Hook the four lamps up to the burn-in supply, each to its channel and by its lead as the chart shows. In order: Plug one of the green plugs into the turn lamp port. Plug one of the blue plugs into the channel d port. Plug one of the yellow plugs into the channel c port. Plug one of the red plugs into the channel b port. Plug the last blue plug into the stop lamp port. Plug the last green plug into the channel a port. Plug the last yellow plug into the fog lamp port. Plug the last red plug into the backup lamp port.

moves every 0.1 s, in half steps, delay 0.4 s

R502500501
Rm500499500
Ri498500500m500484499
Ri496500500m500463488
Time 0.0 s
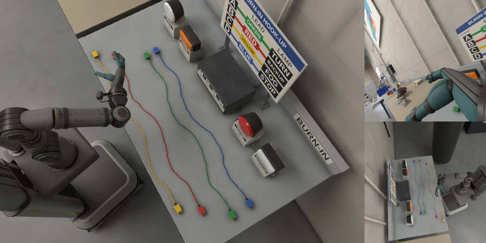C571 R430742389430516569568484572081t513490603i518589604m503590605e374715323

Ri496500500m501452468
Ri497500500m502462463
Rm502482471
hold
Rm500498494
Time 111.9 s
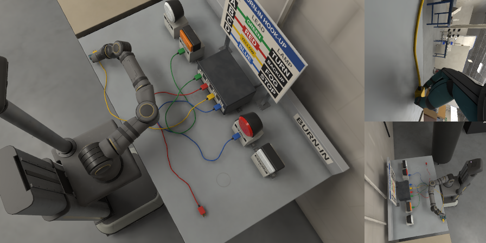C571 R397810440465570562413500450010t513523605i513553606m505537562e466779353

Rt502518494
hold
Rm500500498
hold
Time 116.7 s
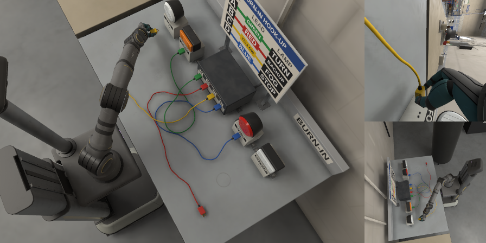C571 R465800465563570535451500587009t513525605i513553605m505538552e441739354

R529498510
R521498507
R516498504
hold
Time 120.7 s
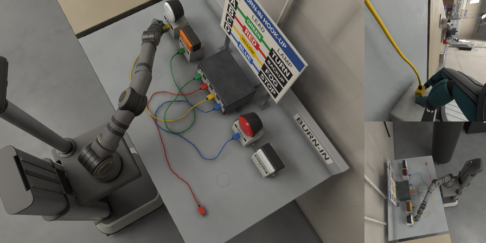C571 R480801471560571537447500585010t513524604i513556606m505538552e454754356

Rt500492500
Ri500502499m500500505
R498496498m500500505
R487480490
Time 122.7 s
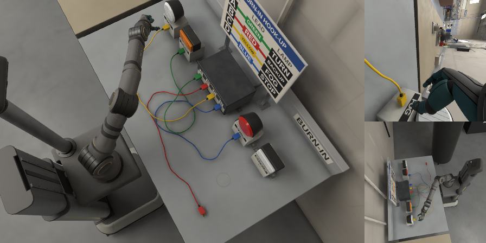C571 R469787465560571537448500585025t513514604i513564605m505537562e449740349

B455456501
B454454501
B455455500
B459459500
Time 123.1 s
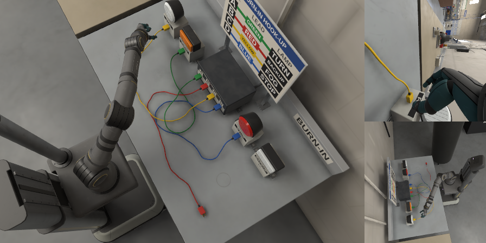C571 R465787451560571537448500585025t513514604i513564605m505537562e446739337

B465466500
B474474501
B484484501
hold
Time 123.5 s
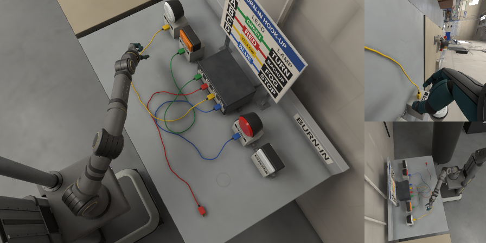C571 R457786426560571537447500585025t513514604i513564605m505537562e439740313

hold
hold
hold
hold
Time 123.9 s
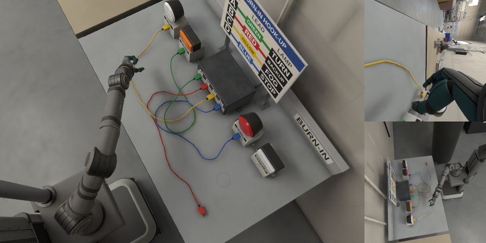C571 R453786413560571538447499585025t513514604i513564605m505537562e434740298

hold
R512498471500510500500
R524500441500520500500
R537500404500532500500
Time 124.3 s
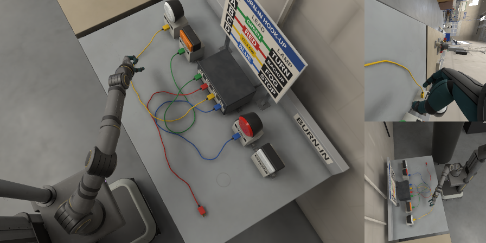C571 R453786414560571537447500585025t513514604i513564605m505537562e434740298

R548500381500540500500
R556500366500546500500
R561500359500550500500
R562500357500550500500
R560500357500550500500
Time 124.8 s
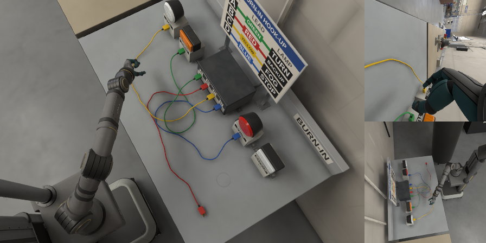C571 R455787409562571534452500588025t513514604i513564605m505537562e431734294

R560500357500550500500
R560502357498552500500
R562504357498552500500
R561506359498552500500
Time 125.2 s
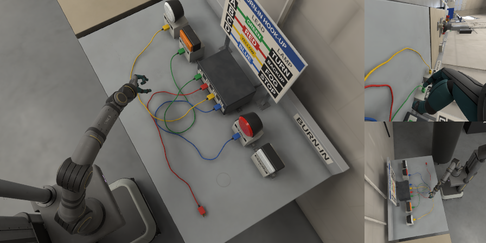C571 R464787386569570517476499597025t513514604i513564605m505537562e418723284

R561506359498550500500
R561508359498550500500
R561508359498550500500
R561510359498550500500
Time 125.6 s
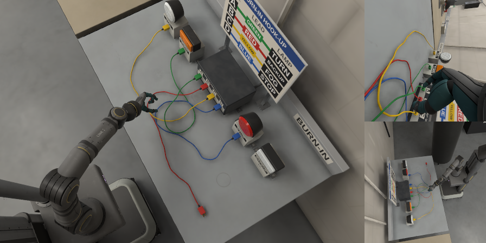C571 R473787364571570499503499600025t513514604i513564605m505537562e411718275

R561510359500550500500
R561510359500550500500
R561510359500550500500
R561510359498550500500
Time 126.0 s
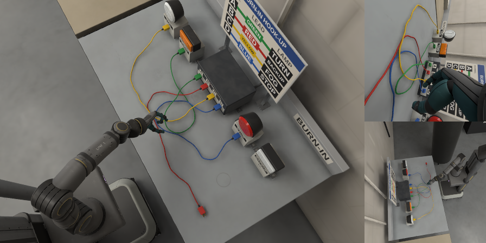C571 R482788342568571480529500596025t513514604i513564605m505537562e408716267

R561510359498550500500
R563512359498550500500
R561514361498548500500
R561516363498546500500
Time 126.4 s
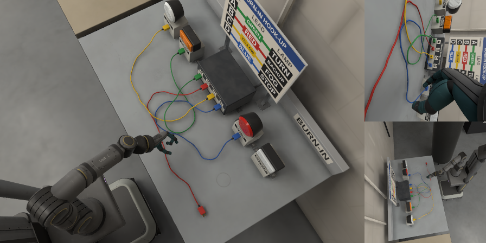C571 R491790320560571463553499585025t513514604i513564605m505537562e406715262

R558520371500542500500
R554528382500536500500
R548538401500528500500
R539542422498518500500
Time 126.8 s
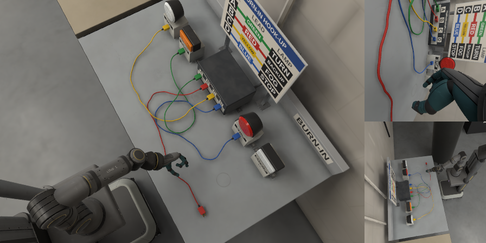C571 R500792297549570448573500568025t513514604i513564605m505537562e407715261

R525532451
R514520474500504500500
hold
hold
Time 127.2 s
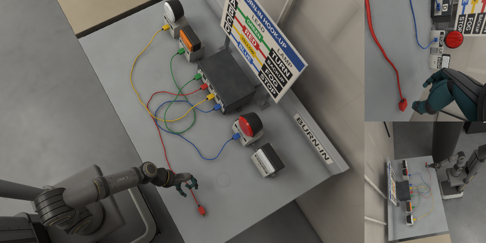C571 R507795280538571440584500554025t513514604i513564605m505537562e412716263

hold
hold
hold
hold
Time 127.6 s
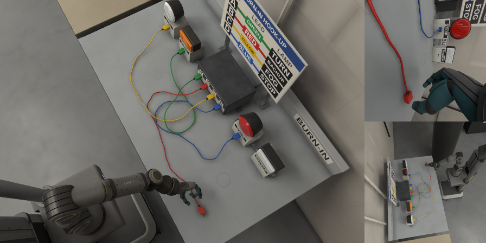C571 R511800272534570438587500549025t513514604i513564605m505537562e415716265

R500500502
hold
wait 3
R512512489t500501500
R523526479t500506500i500496500m500500499
